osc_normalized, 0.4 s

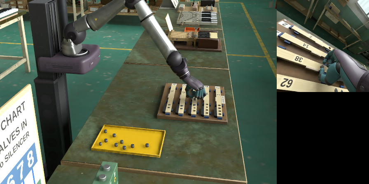R 691 -48 854, 0 0 -100, 98 -20 0, 7, tips 17 31 107, 18 63 108, 6 43 74, -10 40 66, -21 39 60. Base. Camera 697 -1621 1621, -17 89 -42, 98 18 0

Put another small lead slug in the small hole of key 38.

[0.000, 0.001, -0.004, 0.000, 0.000, 0.000, 0.99, 0.003, 0.016, 0.000, 0.007, -0.042, 0.001, 0.000, 0.000, 0.000, 0.000, 0.000, 0.000, 0.000, 0.000, 0.000, 0.000, 0.000, 0.000]
